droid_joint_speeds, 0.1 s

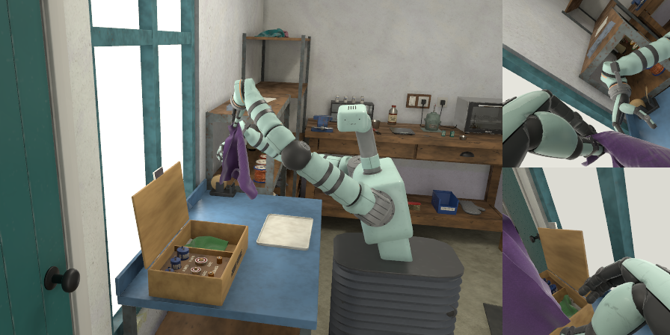R joints 93 46 -29 59 141 -89 50, 651 -84 290, -43 75 -50, 87 50 1, 40, tips 12 13 104, 18 66 106, 4 66 105. L joints 135 48 -66 53 147 -85 -1, 613 26 454, 23 -24 -94, -33 89 -31, 0, tips 13 -33 106, 18 -41 105, 6 -42 107. Torso joints 130. Base. Camera 291 1589 758, 16 -95 -28, -98 -17 3

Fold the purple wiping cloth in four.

[-0.04, -0.10, -0.03, 0.02, -0.12, 0.13, -0.05, 0.50, 0.000, 0.000, 0.000, 0.000, 0.000, 0.000, 0.000, 0.000, 0.000, 0.00, 0.00, 0.00, 0.00, 0.00, 0.00, 0.00, 1.00, 0.000, 0.000, 0.000, 0.000, 0.000, 0.000, 0.000, 0.000, 0.000, 0.000, 0.000, 0.000, 0.00]
